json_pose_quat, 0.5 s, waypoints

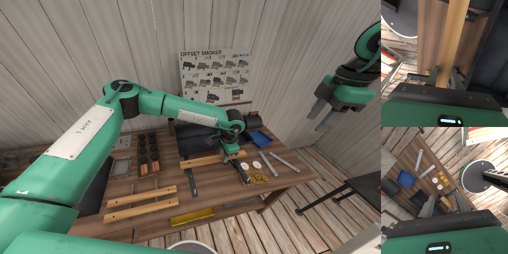R 477 -342 432, 0 -1 -100, -98 18 -1, 52. L 509 -108 179, -1 0 -100, 95 32 0, 31. Base. Head 6 41. Camera 139 6 673, 75 8 -66, 10 -99 0
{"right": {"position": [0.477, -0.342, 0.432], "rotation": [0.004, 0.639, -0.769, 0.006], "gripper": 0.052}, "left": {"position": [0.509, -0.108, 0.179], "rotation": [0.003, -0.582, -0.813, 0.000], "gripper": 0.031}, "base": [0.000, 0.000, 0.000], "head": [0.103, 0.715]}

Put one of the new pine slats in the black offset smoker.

{"right": {"rotation": [0.004, 0.639, -0.769, 0.007]}, "left": {"position": [0.508, -0.109, 0.142], "rotation": [0.002, -0.582, -0.813, 0.000], "gripper": 0.000}, "head": [0.102, 0.716]}
